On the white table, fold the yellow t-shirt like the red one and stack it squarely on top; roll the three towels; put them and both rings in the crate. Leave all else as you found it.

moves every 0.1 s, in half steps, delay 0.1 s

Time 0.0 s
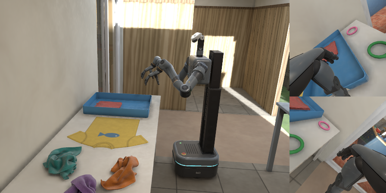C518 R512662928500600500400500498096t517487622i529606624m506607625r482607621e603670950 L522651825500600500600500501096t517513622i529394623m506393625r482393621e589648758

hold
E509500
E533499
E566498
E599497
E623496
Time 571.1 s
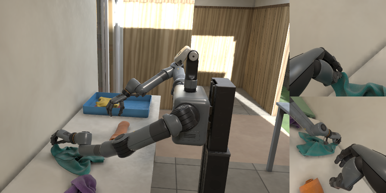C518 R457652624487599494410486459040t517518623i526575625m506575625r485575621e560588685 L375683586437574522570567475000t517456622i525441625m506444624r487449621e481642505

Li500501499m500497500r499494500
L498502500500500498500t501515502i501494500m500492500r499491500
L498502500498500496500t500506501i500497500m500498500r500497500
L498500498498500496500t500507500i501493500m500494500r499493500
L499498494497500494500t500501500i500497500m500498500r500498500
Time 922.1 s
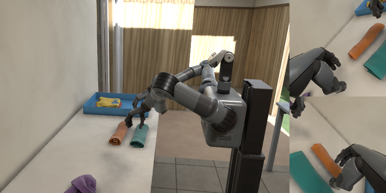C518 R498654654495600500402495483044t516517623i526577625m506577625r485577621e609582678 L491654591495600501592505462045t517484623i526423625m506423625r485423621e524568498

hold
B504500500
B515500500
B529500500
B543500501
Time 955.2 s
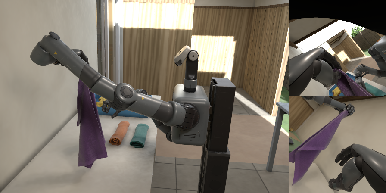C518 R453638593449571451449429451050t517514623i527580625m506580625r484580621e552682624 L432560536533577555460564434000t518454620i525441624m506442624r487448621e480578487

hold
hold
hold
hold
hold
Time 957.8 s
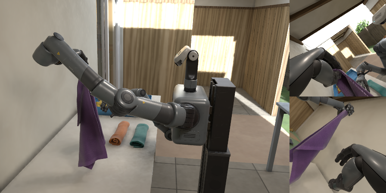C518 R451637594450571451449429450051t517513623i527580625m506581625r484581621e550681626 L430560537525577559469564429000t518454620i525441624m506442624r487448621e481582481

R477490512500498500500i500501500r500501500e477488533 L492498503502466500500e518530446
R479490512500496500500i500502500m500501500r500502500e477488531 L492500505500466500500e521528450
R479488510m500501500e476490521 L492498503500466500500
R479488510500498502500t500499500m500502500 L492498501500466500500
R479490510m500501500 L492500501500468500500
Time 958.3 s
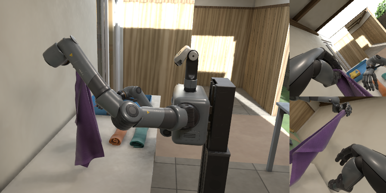C518 R445634596451571449451430449054t517512623i527582625m506582625r484582621e543678634 L427559538506577564493564423000t518454620i525441624m506442624r487448621e486590468

R477490510500498500500t500499500i500501500m500501500r500501500 L492500503500468500500
R477488510t500499500 L490498505500466500500
R479488512500498500500t500499500i500501500m500501500r500501500 L490498505500466500500
R479488512t500499500i500501500 L492498505502466502500
R479490510500498500500t500498500i500501500m500501500r500501500 L492500505500466502500
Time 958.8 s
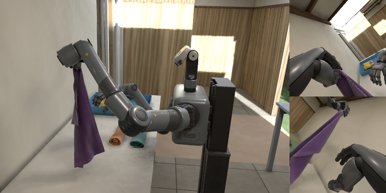C518 R439631599452571448452430448056t517510623i527583625m506583625r484583621e536675637 L424559539487577563517564425000t517454620i525441624m506442625r487448621e494591458

R479490510498496500500t500499500i500501500m500501500 L490500505500466500500
R479488510t500499500i500501500m500502500r500502500 L490498505500466500500e538478476
R477488512500498500500t500499500i500501500 L490498505500466500500
R479488510500498500500i500501500 L492498505500466500500
R487492507491504495500 L493498507500466500500
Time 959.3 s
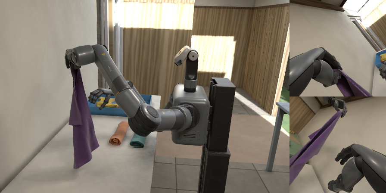C518 R433628602454571447453430447059t516509623i527584625m506585625r484585621e530672639 L421559540468577555539564434000t517454620i525441624m506442625r487448621e503587451

R494496503483512488500t500499500i500501500 L493500509500466500500
R498498502478514484500 L495500509500466500500
R500496502476514486500i500501500m500501500r500501500 L495500511500466502500
R500494502476514486500 L495498511500466502500
R498496500478514484500t500499500i500501500e511508487 L493498511500468500500
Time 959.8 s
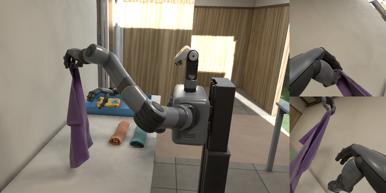C518 R431627603456566439440428465061t516508623i527586625m506586624r484586621e530673636 L418559542452577542558564449000t517454620i525442624m506441625r487448621e507583449

R498496500478514484500 L493498511500466500500
R498496502478514484500i500501500m500501500r500501500e514506497 L493500511500466500500
R498496502478514484500 L493500511500466500500
R498498502478514484500t501499500e514506503 L493498511500466500500
R498496500476514486500e515506510 L491498511500466500500
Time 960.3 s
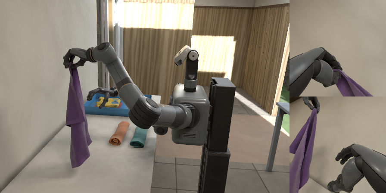C518 R431625603457560432427433488063t516507623i527587625m506587624r484587621e532675633 L416559544441577526571564469000t517454620i525442624m506441625r487448621e503581453

R500496500478514486500t500499500i500501500m500501500r500501500e515504512 L491498511500468502500
R500496502478514484500t500499500 L491500511498468500500
R500496502478514484500t500499500e509504493 L493500511498466500500e470480541
R498498500478514486500 L493500511500466500500e471480545
R498498500478514486500t500499500i500501500m500501500r500501500e508504495 L491498511500466500500e471482547
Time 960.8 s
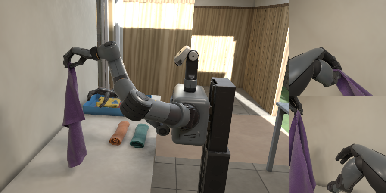C518 R430624603456551426418444511065t517506624i527587625m506588624r484588621e536676634 L413559546436577506576564492000t517454620i525442624m506441625r487448621e494578462

R500496500476512484500e509502505 L491500511500466500500e471482551
R500496500478512484500t500499500e507500507 L491500513498466500500
R500496500478514484500 L491500513498466500500
R500496500478514484500t500499500i500501500m500501500r500501500e503504490 L491498511500468500500
R498496500478514484500e504502502 L491500509500468500500
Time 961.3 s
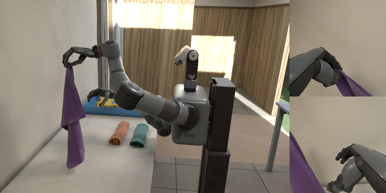C518 R430623603453542422414461532066t517505624i527588625m506588624r484588621e537677632 L411559549438577486575564516000t517454620i525442624m506441625r487448621e487573476

R498496500478514486500t500499500e503500508 L491500509500466500500
R500496500478514486500e503500506 L491498513498466500500
R500496500478514484500t500499500i500501500m500501500e500500504 L489498513498466500500
R500496500478514484500 L489500511500468502500
R500496500478514484500t500499500r500501500e495500492 L489500509500468502500
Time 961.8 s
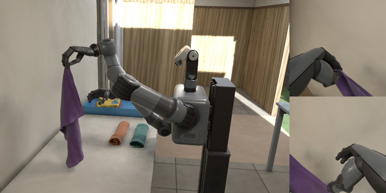C518 R430622603448534421414480548068t517505624i527589625m506589624r484589621e538677633 L409559550444577469568564536000t517454620i525442624m506441625r487448621e483570493

R500496498478514486500t500499500e496498504 L489500509500466500500
R500496500478512486500e495496511 L491498511500468500500e507482570
R500498502485508492500 L497498508498482500500e510482541
hold
L502500496500500500500
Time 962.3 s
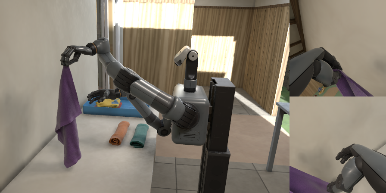C518 R429621604443525422419501559069t517504624i527590625m506590624r484590621e537677633 L407559553454577455555564553000t517454620i525442624m506441625r487448621e483566510

hold
hold
hold
hold
R500500500 L500500502
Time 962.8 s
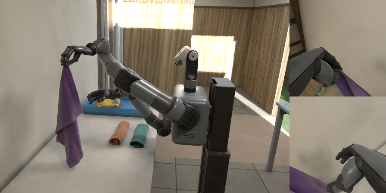C518 R429621603443525422419500559069t517504624i527590625m506590624r484590621e537677632 L406559552454577455555564553000t517454620i525442624m506441625r487448621e483567510

R500500500
hold
hold
hold
hold
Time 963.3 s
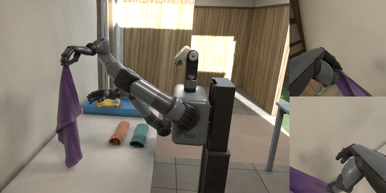C518 R429621603443526422419500559069t517504624i527590625m506590624r484590621e537677633 L406559553454577455556564553000t517454620i525442624m506441625r487448621e483567510

hold
L502504500
L502508500
L500510500
L500510500
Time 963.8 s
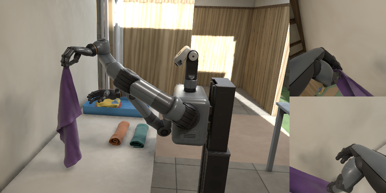C518 R429621603443526422419500559069t517504624i527590625m506590624r484590621e537677633 L407560553454577455556564553000t517454620i525442624m506441625r487448621e483567510

L500510500e502496496
L500510500e502494496
L502510500e502498496
L502512500e500502498
L500510500e500500498
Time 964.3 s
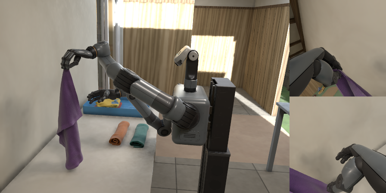C518 R429621603443526422419500559069t517504624i527590625m506590624r484590621e537677632 L407564553454577455555564553000t517454620i525442624m506441625r487448621e483567508

L500510500e500500496
L500510500e500500498
L502510500
L502510500
L500510500
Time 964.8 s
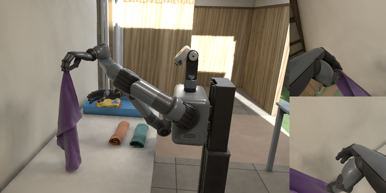C518 R429621603443526422419500559069t517504624i527590625m506590624r484590621e537677632 L406566553454577455556564553000t517454620i525442624m506441625r487448621e482567508

L500510500
L502510500e500498498
Le502496498
hold
L500500500
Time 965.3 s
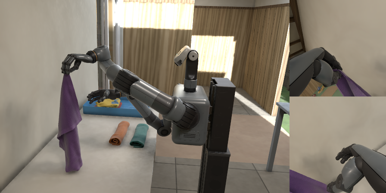C518 R429621603443526422419500559069t517504624i527590625m506590624r484590621e537677633 L407569553454577455555564553000t517454620i525442624m506441625r487448621e482567507

hold
hold
hold
L502498498
L502498496
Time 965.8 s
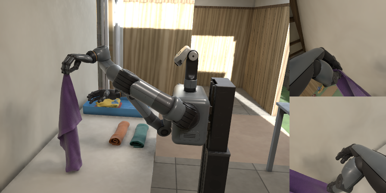C518 R429621603443526422419500559069t517504624i527590625m506590624r484590621e537677632 L406569553454577455556564553000t517454620i525442624m506441625r487448621e482568507

hold
hold
hold
hold
hold
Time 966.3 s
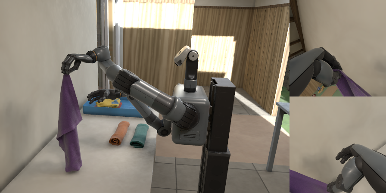C518 R429621603443526422419500559069t517504624i527590625m506590624r484590621e537677632 L406569552454577455556564553000t517454620i525442624m506441625r487448621e482568506

hold
hold
hold
hold
hold
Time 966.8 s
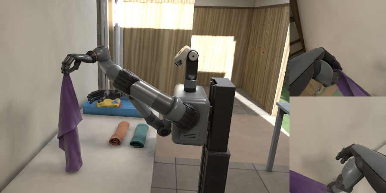C518 R429621603443526422419500559069t517504624i527590625m506590624r484590621e537677632 L406569552454577455556564553000t517454620i525442624m506441625r487448621e482568506

hold
hold
hold
hold
hold
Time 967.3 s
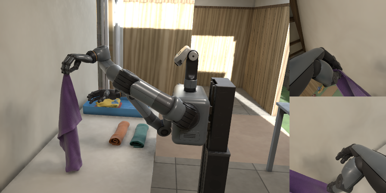C518 R429621603443526422419500559069t517504624i527590625m506590624r484590621e537677632 L406569552454577455556564553000t517454620i525442624m506441625r487448621e482568506

hold
hold
hold
hold
hold
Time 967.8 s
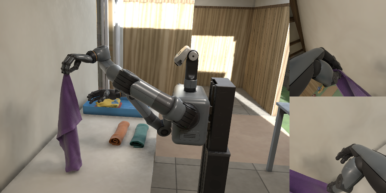C518 R429621603443526422419500559069t517504624i527590625m506590624r484590621e537677632 L406569552454577455556564553000t517454620i525442624m506441625r487448621e482568506

hold
hold
hold
hold
hold
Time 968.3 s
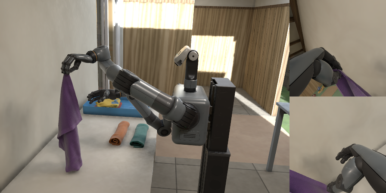C518 R429621603443526422419500559069t517504624i527590625m506590624r484590621e537677632 L406569552454577455556564553000t517454620i525442624m506441625r487448621e482568506

hold
hold
R497498474500492500500t500503500i500497500m500497500r500497500
R492494447498486500500t500507500i500496500m500498500r501494500
R489494435496484502500t500502500i500498500m500498500r500497500
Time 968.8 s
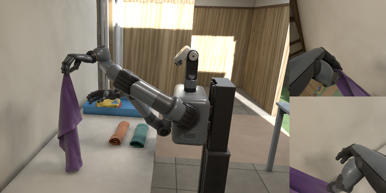C518 R429620600446525420417500556067t517505624i527588625m506589624r484588621e536677632 L407569552454577455556564553000t517454620i525442624m506441625r487448621e482568506

R489494435496484502500t500505500i500495500m500495500r500495500e479492496
R491494437498484502500t500504500i500495500r500495500e479488510
R491492439498484502500t500507500i499493500m500493500e476488505
R491494439496484500500t500504500r500495500
R489494439496484500500t500504500i500495500m500495500r500495500
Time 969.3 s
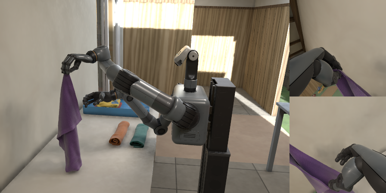C518 R427619582458522412410500543052t517513624i527581625m506582624r484581621e530674632 L406569552454577455555564553000t517454620i525442624m506441625r487448621e482567506

R489498449498490502500t500503500i500495500m500495500r500495500e480490502
R488504461t500504500i500495500m500495500r500495500e485490514
R487508469t500504500i500496500m500495500e488492503
R489508469t500504500i500497500m500496500r500497500e489496491
R488508465t500501500i500499500m500499500e486494497
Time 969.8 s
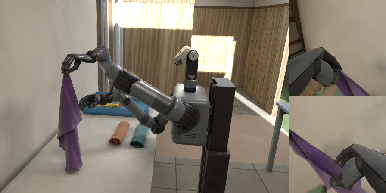C518 R423619570463521409407500537039t517518624i526574625m506574624r485574621e525672631 L406569552454577455556564553000t517454620i525442624m506441625r487448621e482567506

R488506467t500508499i500495499m500498500e485490508
R492504481t500502500i500499500m500499500e489490507
Rt500505500i500497500m500498500
Rt500498500i500502500m500500501
Ri500501500m500501500
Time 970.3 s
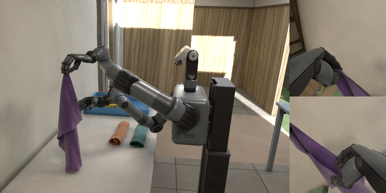C518 R422620564463521409407500538031t517523623i526570625m506572624r485573621e522670631 L406569552454577455556564553000t517454620i525442624m506441625r487448621e482567506

R500500500t500498500m500501500
hold
hold
R500498498
hold
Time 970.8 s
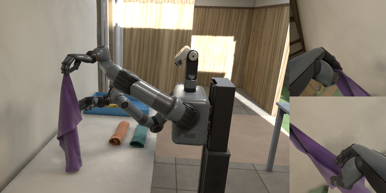C518 R421620564463521409407500538034t517521623i526572625m506573625r485573621e522670631 L406569552454577455556564553000t517454620i525442624m506441625r487448621e482568506

hold
hold
hold
hold
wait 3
R497502492
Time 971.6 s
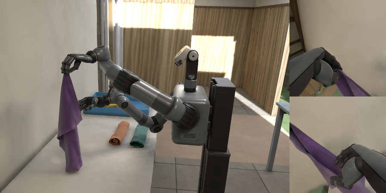C518 R421620564463521409407500537034t517521623i526572625m506573625r485573621e522670631 L406569552454577455556564553000t517454620i525442624m506441625r487448621e482568506

R495504486t500501500m500499500r500499500
R494504483
R494504483
R492504483e492496497
R492502483e490492503
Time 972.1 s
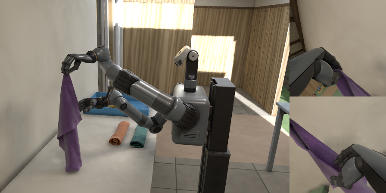C518 R420621560463521409407500537033t517522623i526572625m506572625r485572621e521670629 L406569552454577455556564553000t517454620i525442624m506441625r487448621e482568506

R494502483i500499500e492494499
R494504483e493498493
R494504483e491496495
R492504483t500502500i500498500m500497500r500498500e490494501
R493502491t500504500i500496500m500495500r500496500e492494503
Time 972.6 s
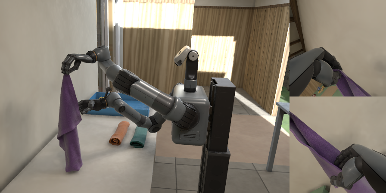C518 R418622555463521409407500537032t517522623i526571624m506572625r485572621e519669628 L406569552454577455556564553000t517454620i525442624m506441625r487448621e482568506

R496500498t500507500i499493500m500495500r501493500
R496500502t500504500i500496500m500495500r500496500
R496500502t500505500i499494500m500493500r501494500
R496500502t500509500m500495500
Rt500503500i500495500m500495500r500496500
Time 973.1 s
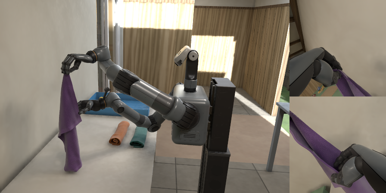C518 R417622555463521409407500537017t517529623i525563625m506563625r486564621e518668629 L406569552454577455556564553000t517454620i525442624m506441625r487448621e482568506

R498498502t500504500i500495500m500495500r500496500
Rt500505498i500497499m500498499r501493500
R500500500t502518494i499491497m500495498r501493500
Rt504529487i499485493m500492496
Rt504528486i499484493m500491496
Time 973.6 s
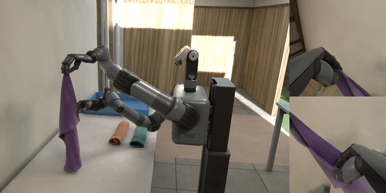C518 R416622555463521409407500537001t517539622i524557624m506557624r487556621e517668629 L406569552454577455556564553000t517454620i525442624m506441625r487448621e482568506

Rt504526487
Rr500499500
Rt504525487i499483493
Rt504526487m500492497r500498500
hold
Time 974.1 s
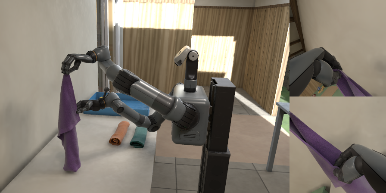C518 R416623555463521409407500537000t517543621i524557624m506556623r487553621e517668629 L406569552454577455556564553000t517454620i525442624m506441625r487448621e482568506

Ri499482492
Ri498481492m500491496r500499500
Rt504526486
Rr500499500
R502498500t504527486
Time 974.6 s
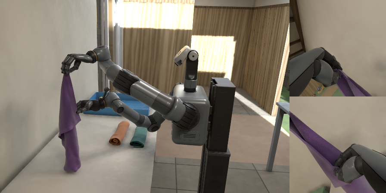C518 R416622555463521409407500537000t517543621i524557624m506555624r487552621e517668629 L406569552454577455556564553000t517454620i525442624m506441625r487448621e482568506

Rm500491496
hold
Ri498481492
Rr500499500
hold
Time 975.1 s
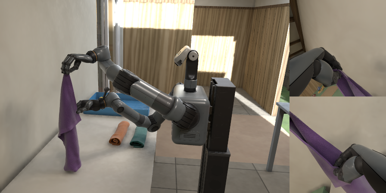C518 R416622555463521409407500537000t517543622i524556624m506555624r487551621e517668629 L406569552454577455556564553000t517454620i525442624m506441625r487448621e482568506

Rm500490496
Ri498481491
R503496508502500498500t504528485
R508488519506502497500i498480491
R511480529510502497500
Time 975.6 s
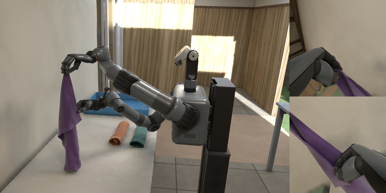C518 R417622556463522410407500538000t517543622i524556624m506554624r487550621e517668629 L406569552454577455556564553000t517454620i525442624m506441625r487448621e482568506

R513478531512502495500
R513480531512502495500
R511480531512502495500
R511480529512500495500
R511480529512500495500
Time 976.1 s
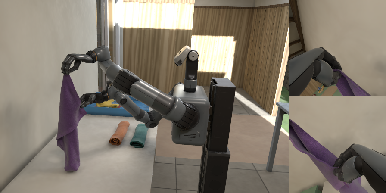C518 R420617565463533413408500540000t517543622i524556625m506554624r487550621e515664636 L406569552454577455556564553000t517454620i525442624m506441625r487448621e482568506

R511480531512502495500
R511480531512502495500
R510482523510502497500
Rr500499500
R502498502
